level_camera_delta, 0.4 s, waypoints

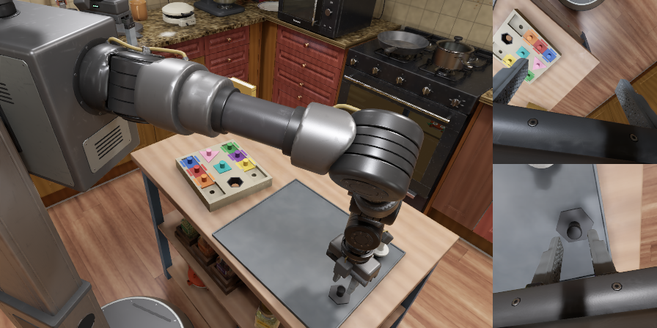R 256 758 471, 0 100 0, 63 0 -78, 32. L -325 341 859, 0 100 0, -92 0 38, 110. Base. Camera 832, 2 64 77, 100 -2 0

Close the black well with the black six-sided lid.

R500533500500500500500 L500500500 B500500500
